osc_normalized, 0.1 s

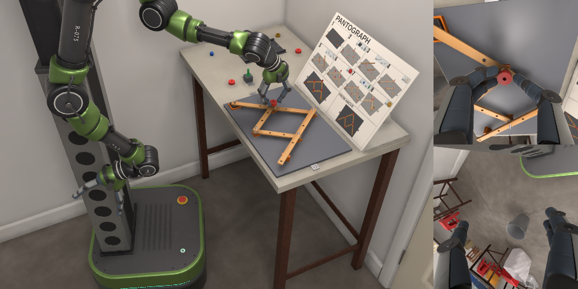R -81 -238 718, -52 -11 -85, 85 -6 -52, 126, tips 0 -75 146, 12 74 147, -12 74 147. L 527 56 857, -1 0 -100, 98 18 -1, 25, tips 0 21 146, 12 -21 147, -12 -20 147. Base. Camera 290 -1223 1869, 2 73 -69, 100 -6 -4

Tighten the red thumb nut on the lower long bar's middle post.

[0.000, 0.000, 0.000, 0.000, 0.000, 0.000, -1.00, 0.000, 0.000, 0.000, 0.000, 0.000, 0.000, 0.000, 0.000, 0.000, 0.001, 0.002, 0.000, 0.001, -0.005, 0.316, 0.52, 0.000, 0.000, 0.000, 0.000, 0.006, 0.000, 0.000, 0.000, 0.000, 0.000, 0.000, 0.000]
